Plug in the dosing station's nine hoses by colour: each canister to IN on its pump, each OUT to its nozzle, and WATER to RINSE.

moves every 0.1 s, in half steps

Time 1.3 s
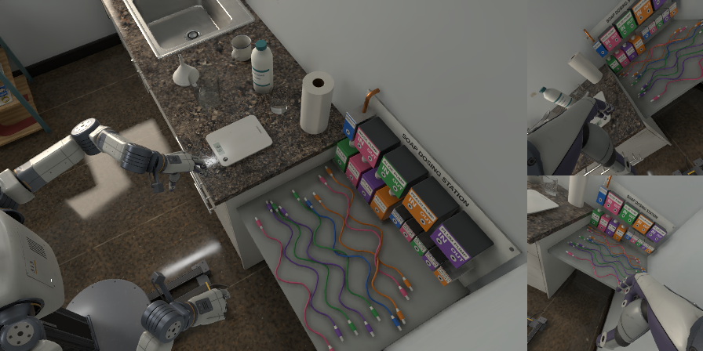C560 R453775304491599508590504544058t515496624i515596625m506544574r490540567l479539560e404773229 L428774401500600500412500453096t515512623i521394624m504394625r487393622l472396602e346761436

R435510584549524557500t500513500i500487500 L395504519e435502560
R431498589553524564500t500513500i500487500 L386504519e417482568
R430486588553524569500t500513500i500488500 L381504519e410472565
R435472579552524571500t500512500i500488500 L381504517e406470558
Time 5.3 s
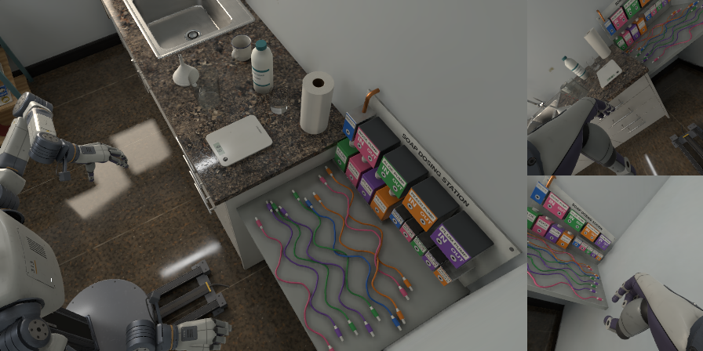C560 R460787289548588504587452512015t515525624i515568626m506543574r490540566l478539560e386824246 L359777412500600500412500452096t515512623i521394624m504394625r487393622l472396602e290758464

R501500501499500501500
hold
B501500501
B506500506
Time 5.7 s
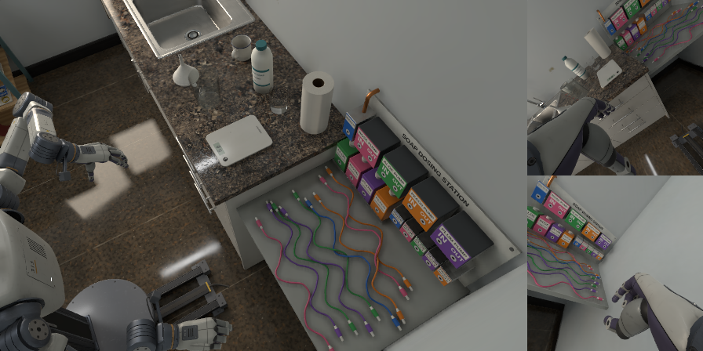C560 R460787289548588504587452512015t515525624i515568626m506543574r490540566l478539560e387823246 L359777413500600500412500452096t515512623i521394624m504394625r487393622l472396602e290758464

B516500516
B528500527
B539500538
B547499547
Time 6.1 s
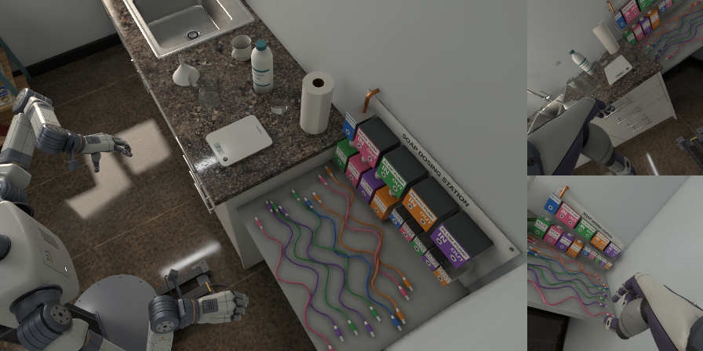C560 R474787311547588509586452520015t515525624i515568626m506543574r490540566l478539560e402823259 L362777424500600500417500444096t515512623i521394624m504394625r487393622l472396602e289758468

B554497554
B559495560
L501502501 B562491563
R500500500 B564488566
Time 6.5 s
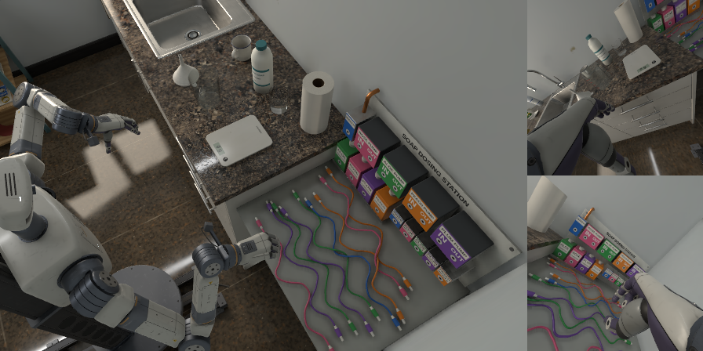C560 R497787355545588517580452535015t515525624i515568626m506543574r490540566l478539560e434823289 L366777446500600500428500430096t515512623i521394624m504394625r487393622l472396602e286758476

B563485567
B559483565
B553482561
B546481556
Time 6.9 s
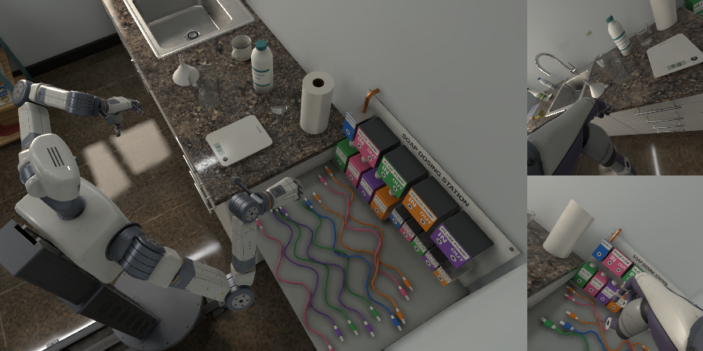C560 R514787400540588525572453550015t515525624i515568626m506543574r490540566l478539560e465823324 L368777464500600500443500418096t515512623i521394624m504394625r487393622l472396602e284758478

B540482550
B532484541
B524486531
B515491521
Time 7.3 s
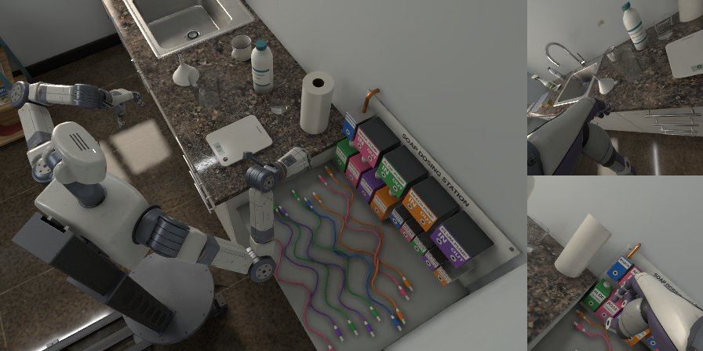C560 R521787425537588529566453558015t515525624i515568626m506543574r490540566l478539560e482823347 L368777472500600500453500412096t515512623i521394624m504394625r487393622l472396602e282758477

B507496511
hold
hold
hold
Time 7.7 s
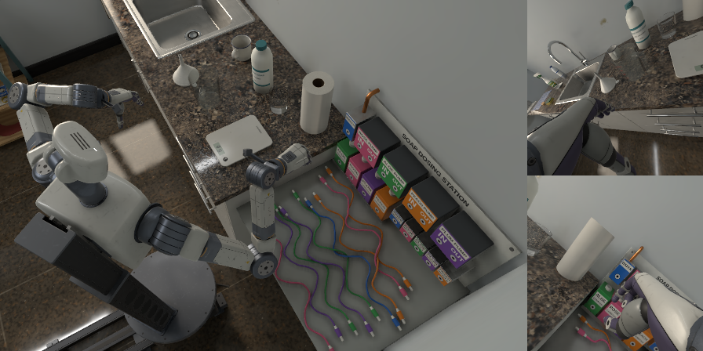C560 R520786427537588530565452559015t515525624i515568626m506543574r490540566l478539560e484823350 L367777472500600500454500411096t515512623i521394624m504394625r487393622l472396602e282758476

hold
hold
hold
hold
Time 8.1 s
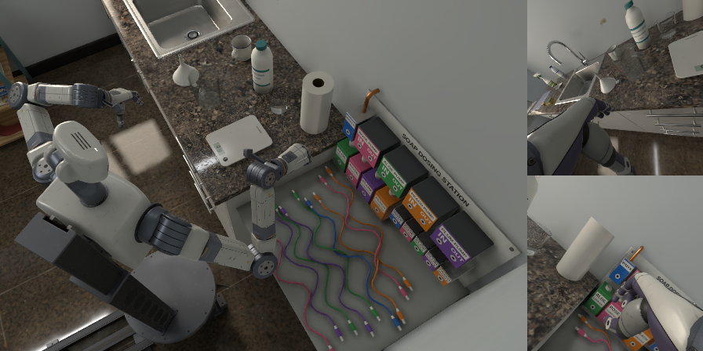C560 R520787427537588530565452559015t515525624i515568626m506543574r490540566l478539560e484823350 L367777473500600500454500411096t515512623i521394624m504394625r487393622l472396602e282758476

Re505494491
Re521478468
Re535458443
Re540446434
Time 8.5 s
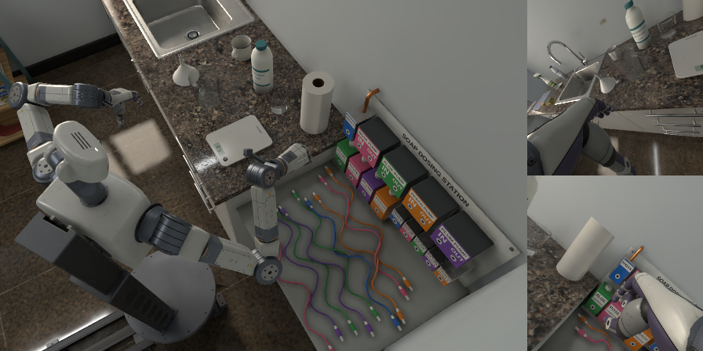C560 R520787427537588530565452559015t515525624i515568626m506543574r490540566l478539560e488819344 L368777473500600500454500411096t515512623i521394624m504394625r487393622l472396602e282758476

Re539440435
Re536436438
Re534428441
Re530424446
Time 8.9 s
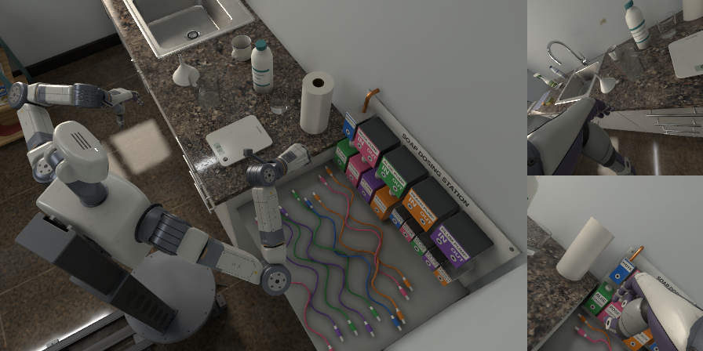C560 R520787427537588530565452559015t515525624i515568626m506543574r490540566l478539560e495806332 L367777473500600500454500411096t515512623i521394624m504394625r487393622l472396602e282758476

Re527420449
Re523416453
Re519414458
Re513432471
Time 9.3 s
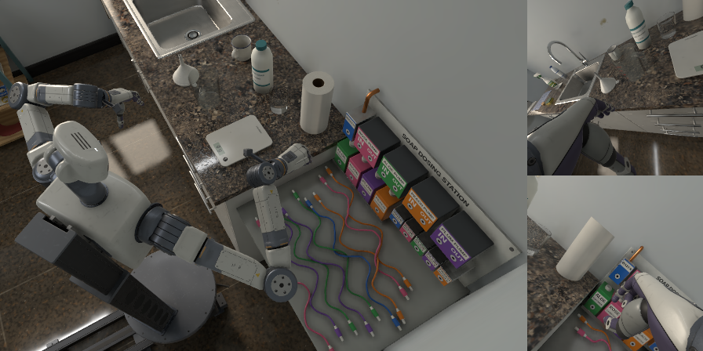C560 R520787427537588530565452559015t515525624i515568626m506543574r490540566l478539560e499789322 L367777473500600500454500411096t515512623i521394624m504394625r487393622l472396602e282758476

hold
hold
hold
R511518494505504510500
